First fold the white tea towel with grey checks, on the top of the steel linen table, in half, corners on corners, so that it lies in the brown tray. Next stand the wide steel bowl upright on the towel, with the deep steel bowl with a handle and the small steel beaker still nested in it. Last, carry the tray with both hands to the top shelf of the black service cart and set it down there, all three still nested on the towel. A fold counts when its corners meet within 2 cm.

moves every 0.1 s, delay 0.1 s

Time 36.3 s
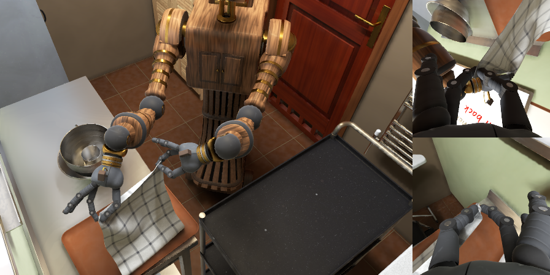C551 R422726364480550416403477509000t500486646i523587641m500504648r477585641e447741486 L464721403413549506510530405000t500501642i523415642m500490650r477415642e542736468

R479526526502501500500i500494503m500483491r500495503 L480528524508514503500
R480527525502501500500i500496502r500496502 L483528522508513505500
R481527524502501500500 L485526519508512506500
R482528522502502501500i500498501 L487525516508510507500
R483528521502503502500 L488524515507508508500
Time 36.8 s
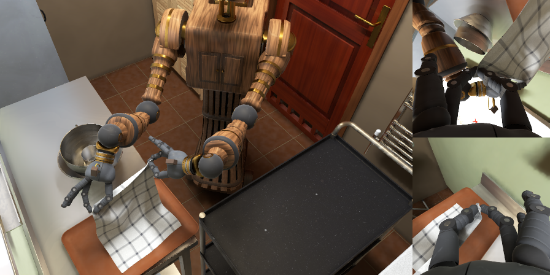C551 R409742379478553418403477510000t500486646i523579644m500504648r477579645e438759498 L453737417415538537482544412000t500501642i523415642m500490650r477415642e538736471

R484528520502504502500t500510496m500485493 L489523515506507508500
R485528519502504502500m500487494 L489522515505506507500
R486524517502503502500m500485493 L489519514503505505500
R490518513501503501500t500511496m500484492 L490515512501503503500
R494509507m500483492 L494507507
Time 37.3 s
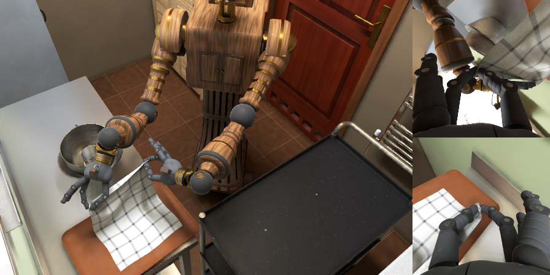C551 R402756389472555421405473515000t500486646i523578645m500504648r477578645e435768506 L448748424416525549467549419000t500501642i523415642m500491650r477415643e536736471

hold
Rt500510496m500485493
Rt500508497i500501500m500489495r500501500
Rt500507498i500505498m500491496r500504498
R500500500i500507497r500506497 L500500501
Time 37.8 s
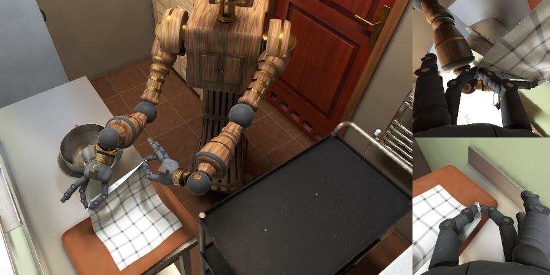C551 R400758390471555422405473516000t500486646i523578645m500504648r477578645e435769508 L446750425416524550466549419000t500501642i523415642m500491650r477415643e535737472

R502500498i500507496r500507497 L503501498501499499500
R504501494501500500500i500505497r500506497 L508502492502497499500
R507502490i500504498 L512503487501495498500
R509503486501500499500 L513505486501494495500
R510504484501501498500r500501499 L511505486500493492500
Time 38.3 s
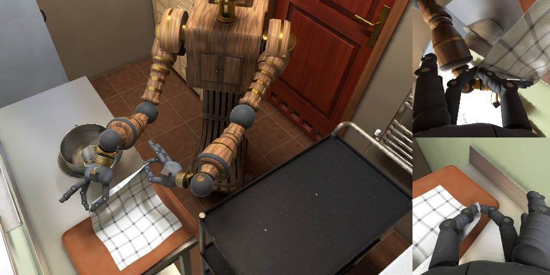C551 R403759387471556423405473516000t500486646i523587640m500504648r477587641e438767505 L449752421415526545472551419000t500501642i523415642m500491650r477415643e538740472

R510504484501501498500r500501499 L510505486499493491500
R510504484501500498500i500501499 L510505487498492491500
R511504484501500498500t500507497 L511505487498491491500
R511504484501501498500 L511505487498490491500
R511504484 L510505487498491491500
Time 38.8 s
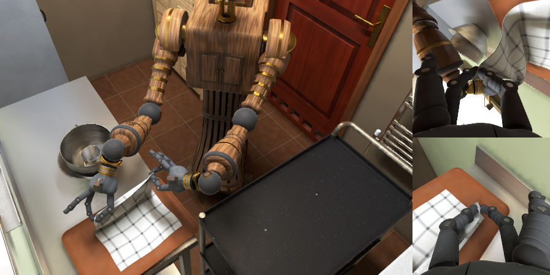C551 R408762378473559424404477516000t500486646i523588640m500504648r477588640e443761498 L455755413414541531493552415000t500501642i523415642m500491650r477415643e540745473

R510504485501500499500 L510505487498491491500
R509503486501500498500i500499500 L510505487498490491500
R507503489 L508505488497490492500
R506502491 L506503491497491492500
R504501494500500499500 L504502495497493494500
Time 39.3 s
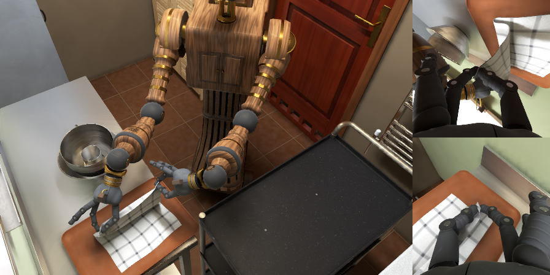C551 R413764371473561426404479517000t500486646i523588640m500504648r477588640e445756494 L460758406417554515515548414000t500501642i523415642m500491650r477415643e540747474

hold
hold
hold
hold
hold
